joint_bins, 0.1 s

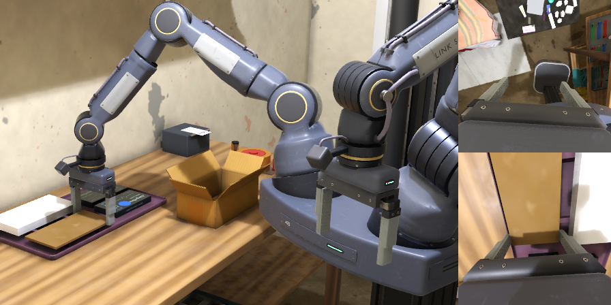R joints 49 45 4 83 -27 40 -49, 394 -547 31, 0 0 -100, 36 -93 0, 99. L joints -1 5 -1 116 -23 61 11, 360 262 276, 0 0 -100, 0 -100 0, 110. Torso joints 585. Base. Camera 1030 858 691, -57 -76 -31, -81 59 2

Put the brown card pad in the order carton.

127 120 129 131 130 133 127 218 128 128 128 128 128 128 128 255 128 128 128 128
